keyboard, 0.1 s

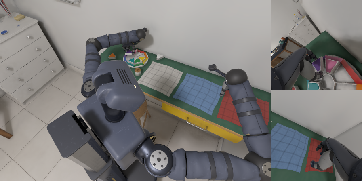R 434 646 466, 0 100 -1, 74 0 67, 25, tips 15 19 125, 15 75 126, 7 44 74, -10 40 66, -21 39 60. L -84 761 956, -3 100 2, 87 4 -50, 28, tips 15 -16 124, 15 -74 125, 6 -45 63, -10 -42 56, -22 -41 51. Base. Camera 1643, -4 80 60, 100 5 0

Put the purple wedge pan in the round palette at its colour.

L> d1 f2 s1 x15
